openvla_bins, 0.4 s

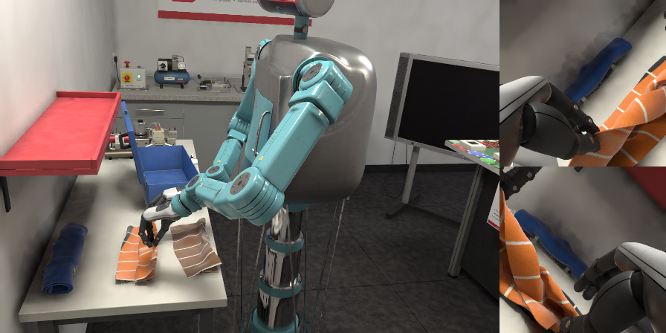R -280 169 1382, -49 85 20, -82 -37 -44, 35, tips 15 22 125, 21 72 126, 4 72 126. L -270 207 1206, -24 90 37, 97 23 6, 0, tips 16 -39 125, 24 -51 126, 3 -50 126. Base. Camera 768, 6 -93 -37

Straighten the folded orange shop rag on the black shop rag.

130 137 128 123 127 146 93 128 128 128 128 128 128 128 128 128 128 128 128 128 128 128 0 128 128 128 128 128 128 128 128 128 128 128 128
